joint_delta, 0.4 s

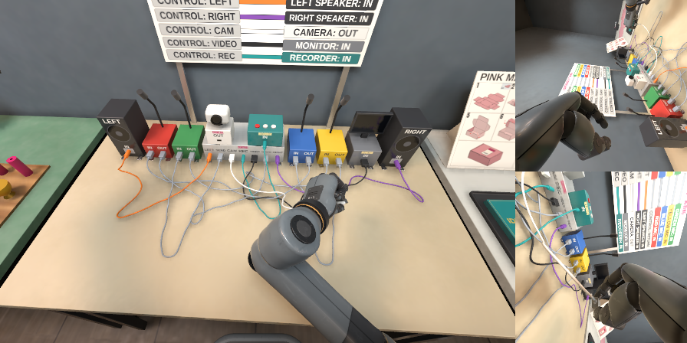R joints -4 14 -49 126 -64 -99 23, 414 -180 151, 18 -71 -68, 95 -5 30, 2, tips 13 34 123, 25 60 125, 6 45 63, -14 43 56. L joints 38 113 -57 77 8 61 39, 565 527 385, 75 -4 -66, -19 94 -27, 5, tips 17 -31 123, 25 -62 125, 6 -44 75, -13 -40 67. Torso joints 630. Base. Head 0 50. Camera 127 0 600, 64 0 -77, 0 -100 0

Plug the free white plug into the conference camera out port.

R517537481543586605439498t505522492i498478490m500500501r500500500 L500500500500500500500499t500500500i500500500r500500501 B500500500
